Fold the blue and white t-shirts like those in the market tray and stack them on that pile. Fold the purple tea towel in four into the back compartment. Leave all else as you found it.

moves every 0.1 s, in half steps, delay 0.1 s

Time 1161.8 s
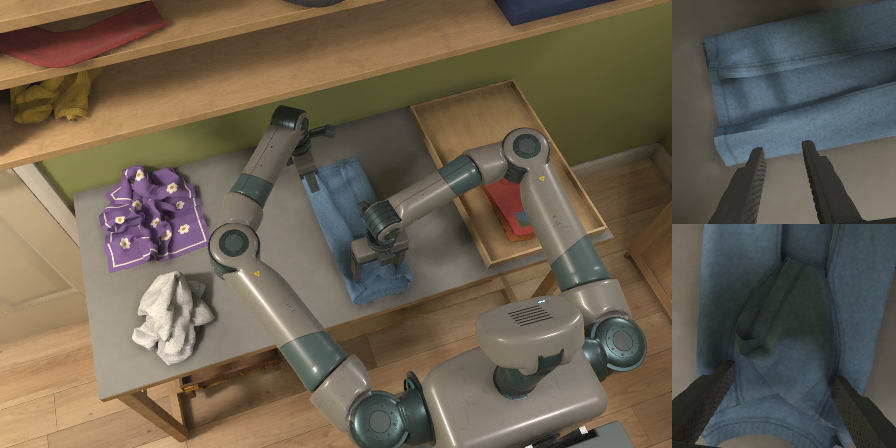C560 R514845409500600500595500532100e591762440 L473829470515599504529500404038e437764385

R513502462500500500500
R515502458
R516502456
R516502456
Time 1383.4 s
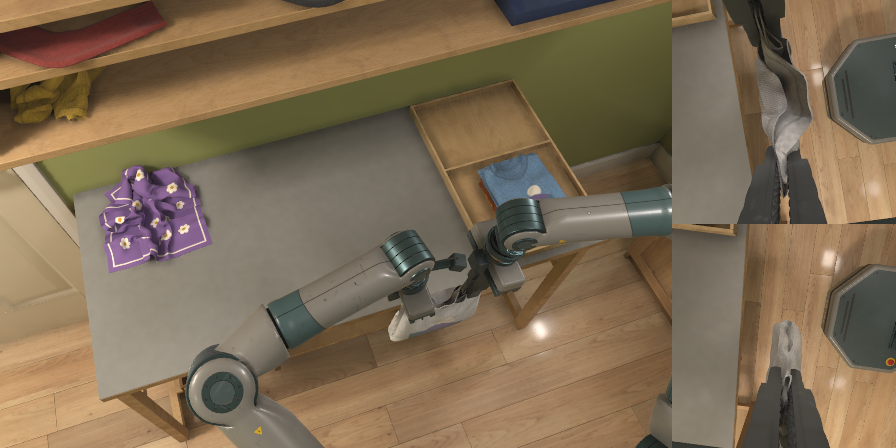C560 R559774370489599499527502404007e652702366 L529774362514599507527503404008e450717311

B528440500
B530436499
B531434499
B531432499
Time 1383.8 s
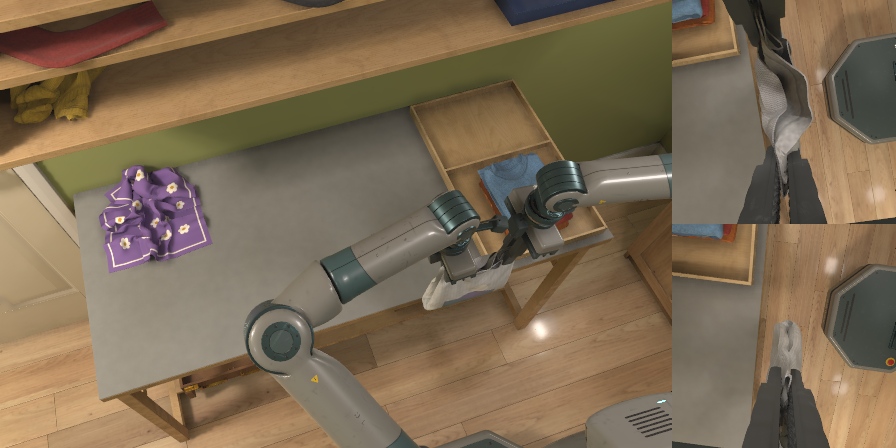C560 R580774390488599499527502404007e673702385 L551774381514599507527503404008e471717331

B531432500
B531432500
B531434499
B530436499
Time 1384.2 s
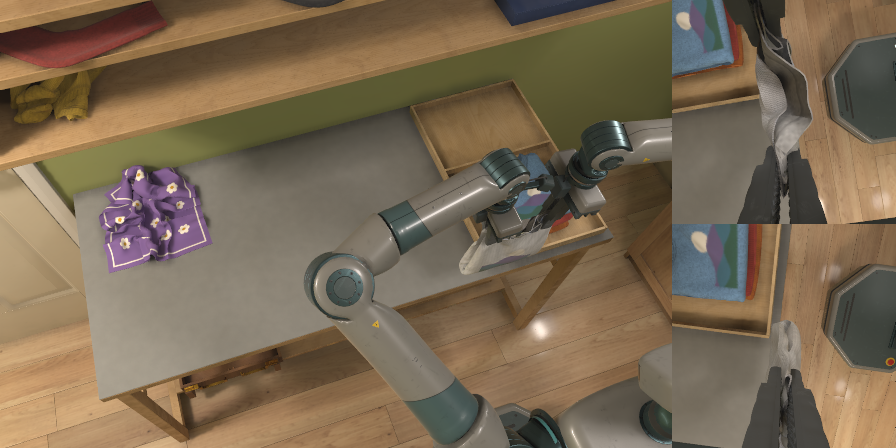C560 R604774410488599499527502404007e697702405 L574774401514599507527503404008e494716351

B528439499
B526443500
R500498496 B524448500
B522453500
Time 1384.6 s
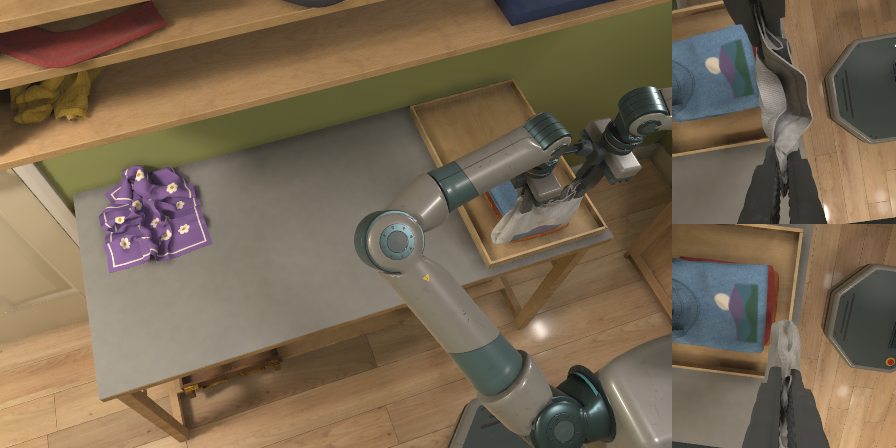C560 R624774427488599499527502404007e716702422 L594774419514599506527502404008e514716368

B519459499
B516466499
B512474500
B509481500
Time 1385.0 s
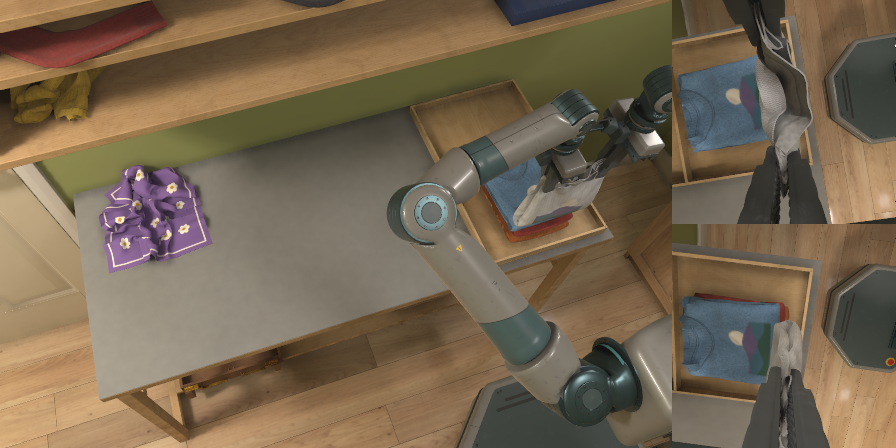C560 R637774438488599499527502404007e729702433 L607774430514599506527502404008e526716379

B505488500
hold
hold
hold
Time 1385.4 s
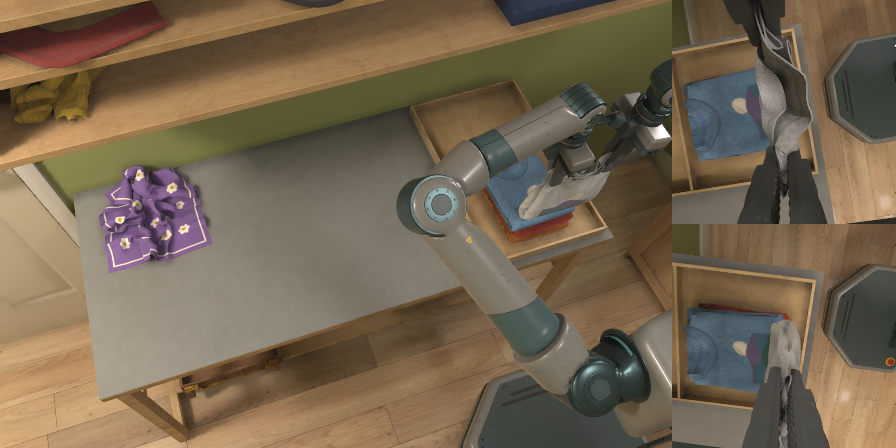C560 R639774440488599499527502404007e731702435 L609774432514599506527502404008e529716381

hold
hold
hold
hold
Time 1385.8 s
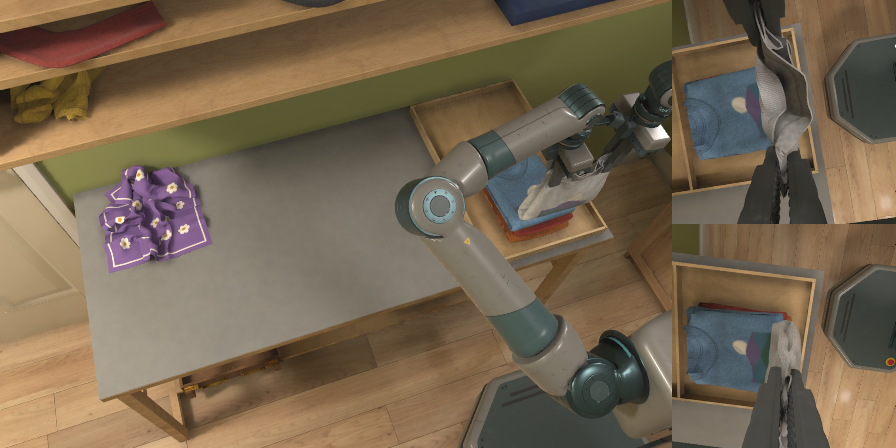C560 R639774440488599499527502404007e731702435 L609774432514599506527502404008e529717381

hold
hold
hold
hold
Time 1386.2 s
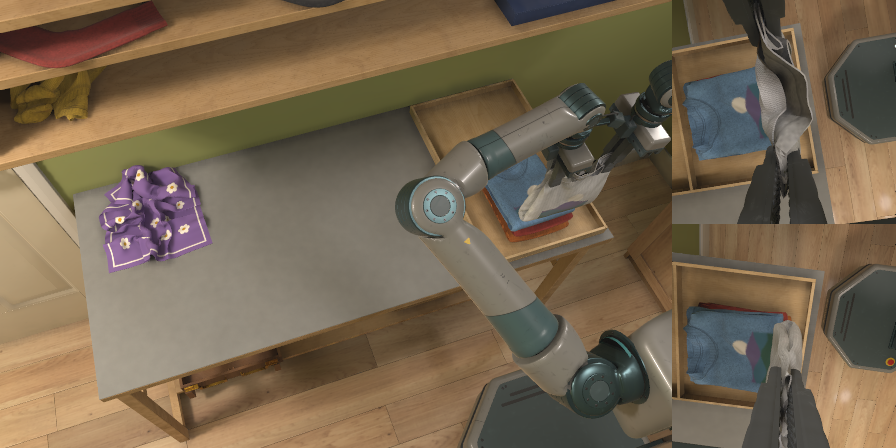C560 R639774440488599499527502404007e731702435 L609774432514599506527502404008e529716381

hold
hold
hold
R499506493 L497506492
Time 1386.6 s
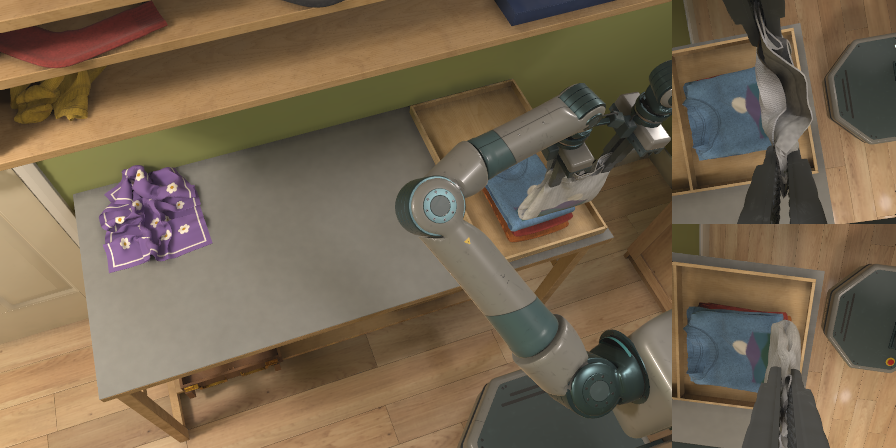C560 R639774440488599499527502404007e731702435 L609774432514599506527502404008e529716381

R496514487498500499500 L494514486498500499500
R493526478497500501500 L490526479496500498500
R491536475496500500500 L490538477
R493546478496500500500 L492548480495500497500
